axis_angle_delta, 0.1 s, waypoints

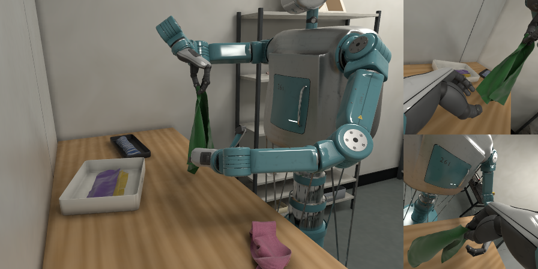R 443 -61 378, 0 0 -100, -61 79 0, 0, tips 13 42 124, 22 47 125, 4 49 125. L 477 83 191, -53 -75 -41, -82 58 -1, 35, tips 15 -22 124, 21 -72 125, 4 -72 125. Base. Camera 839 903 532, -37 -89 -29, -92 39 -2

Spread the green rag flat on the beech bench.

right position: 0.0 0.0 0.0; rotation: -0.38 0.67 -0.64 0.3; thumb: 0.6 2.7 -1.2; index: -0.3 -1.7 -0.8; middle: 0.1 -0.9 -0.5
left gripper: 3.6; thumb: 0.0 0.0 0.0; index: 0.0 0.0 0.0; middle: 0.0 0.0 0.0
base: 0.0 0.0 0.0
